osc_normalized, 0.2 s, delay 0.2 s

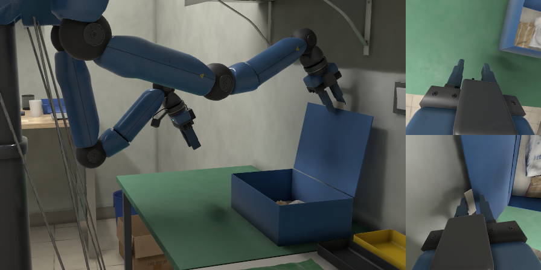R 828 -64 1151, 53 0 -85, -85 0 -53, 29. L 474 240 996, 45 0 -89, 0 -100 0, 43. Base. Camera -41 -1387 1334, 31 93 -18, 95 -32 0

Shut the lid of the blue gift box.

[-0.070, -0.001, 0.013, 0.000, 0.000, 0.000, 0.55, 0.000, 0.000, 0.000, 0.000, 0.000, 0.000, 0.08, 0.000, 0.000, 0.000]
